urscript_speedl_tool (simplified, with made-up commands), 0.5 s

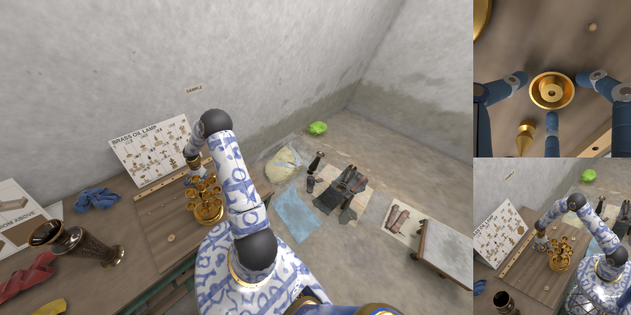R -209 791 510, 0 100 0, -58 1 82, 66, tips 0 -41 147, 35 20 147, -35 21 147. Base. Camera 825, 0 75 66, 100 0 0

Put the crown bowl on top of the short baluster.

speedl(in_tool([0.000, 0.001, 0.008, 0.00, 0.00, 0.00]), a=5)
rq_move(159)
set_thumb([0.000, 0.011, 0.000])
set_index([-0.008, -0.004, 0.000])
set_middle([0.008, -0.004, 0.000])
set_base([0.000, 0.000, 0.000])
